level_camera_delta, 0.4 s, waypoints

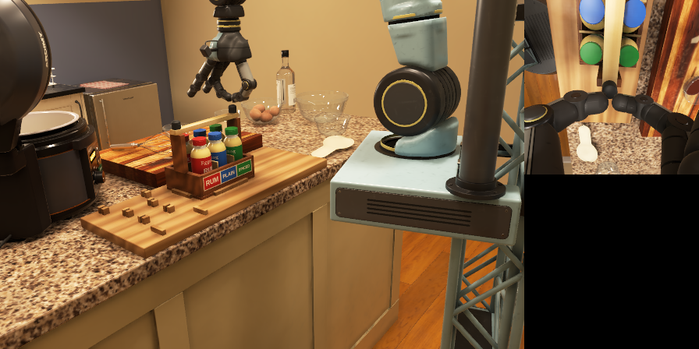R -93 240 1237, -4 100 2, -77 -4 63, 3, tips 0 -16 157, 30 122 159, 0 10 160, -30 124 158. Camera 470, -2 34 94, 100 5 0

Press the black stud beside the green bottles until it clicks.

R500508500500500500497t500506500i500502498m500497500r500501499
